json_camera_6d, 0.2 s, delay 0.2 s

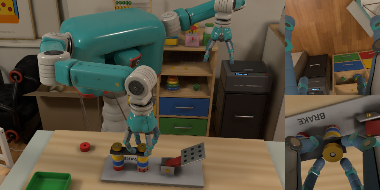R -1 151 898, 1 87 50, 43 45 -79, 41, tips 0 -27 123, 27 0 123, 0 27 123, -27 0 123. L 319 -164 1284, 1 87 50, -86 27 -44, 126, tips 0 73 123, 73 0 123, 0 -73 123, -73 0 123. Camera 684, -2 -87 -50
{"right": {"position": [-0.001, 0.151, 0.898], "rotation": [0.903, -0.225, 0.365, 0.428, 0.447, -0.785], "gripper": 0.041, "thumb": [0.000, -0.027, 0.123], "index": [0.027, 0.000, 0.123], "middle": [0.000, 0.027, 0.123], "ring": [-0.027, 0.000, 0.123]}, "left": {"position": [0.319, -0.164, 1.284], "rotation": [0.517, 0.421, -0.745, -0.856, 0.269, -0.442], "gripper": 0.126, "thumb": [0.000, 0.073, 0.123], "index": [0.073, 0.000, 0.123], "middle": [0.000, -0.073, 0.123], "ring": [-0.073, 0.000, 0.123]}}

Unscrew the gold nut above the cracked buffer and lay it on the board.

{"right": {"position": [0.000, 0.151, 0.897], "rotation": [0.900, 0.206, -0.383, -0.435, 0.457, -0.776], "gripper": 0.041, "thumb": [0.000, -0.027, 0.123], "index": [0.027, 0.000, 0.123], "middle": [0.000, 0.027, 0.123], "ring": [-0.027, 0.000, 0.123]}, "left": {"position": [0.319, -0.164, 1.284], "rotation": [0.517, 0.421, -0.745, -0.856, 0.268, -0.442], "gripper": 0.126, "thumb": [0.000, 0.073, 0.123], "index": [0.073, 0.000, 0.123], "middle": [0.000, -0.073, 0.123], "ring": [-0.073, 0.000, 0.123]}}
